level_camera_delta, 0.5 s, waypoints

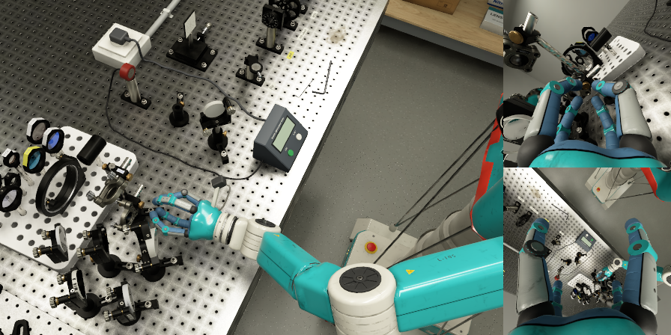R 270 458 647, 0 100 0, -43 0 -90, 126, tips 0 -73 123, 72 0 123, 0 72 123, -72 0 123. L -149 866 389, -94 4 33, 33 7 94, 24, tips 0 18 123, 18 0 123, 0 -19 123, -18 0 123. Camera 963, 4 87 49, 100 -4 0

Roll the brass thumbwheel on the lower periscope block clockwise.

R500500500 L544485505563493480501t500500500i500500500m500501500r500500500
